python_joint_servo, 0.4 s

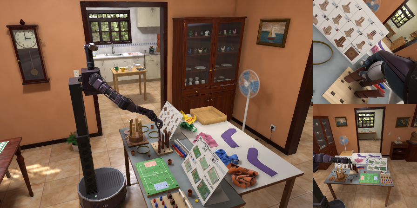R joints 50 45 -80 60 60 -24 20, 570 -303 189, 0 0 -100, 99 13 0, 3, tips 14 34 104, 18 51 104, 4 49 102, -9 34 56, -18 33 50. Torso joints 927. Base. Camera -9 -1904 1127, 31 87 -38, 94 -34 -2
arm.servo_j([0.865, 0.785, -1.395, 1.041, 1.042, -0.414, 0.357])
arm.gripper.move(0.003)
arm.move_thumb(0.014, 0.034, 0.104)
arm.move_index(0.018, 0.051, 0.104)
arm.move_middle(0.004, 0.049, 0.102)
arm.move_ring(-0.009, 0.034, 0.056)
arm.move_little(-0.018, 0.033, 0.050)
torso.move(0.927)
base.move(0.000, 0.000, 0.000)

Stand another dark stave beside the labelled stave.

arm.servo_j([0.788, 0.965, -1.380, 1.344, 0.924, -0.422, 0.451])
arm.gripper.move(0.000)
arm.move_thumb(0.014, 0.047, 0.099)
arm.move_index(0.018, 0.045, 0.102)
arm.move_middle(0.004, 0.042, 0.099)
arm.move_little(-0.018, 0.033, 0.051)
